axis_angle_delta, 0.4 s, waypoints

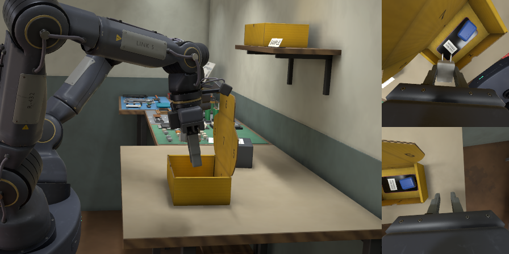R 447 -171 142, 17 -1 -98, -2 -100 0, 26. L 475 99 135, 0 0 -100, -78 -63 0, 39. Base. Camera 287 -1143 404, 15 97 -19, 99 -14 3

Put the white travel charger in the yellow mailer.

right position: 0.0 0.0 0.0
left position: 0.1 -3.3 -2.7; rotation: 0.01 0.02 1.00 4.5; gripper: 3.5
base: 0.0 0.0 0.0
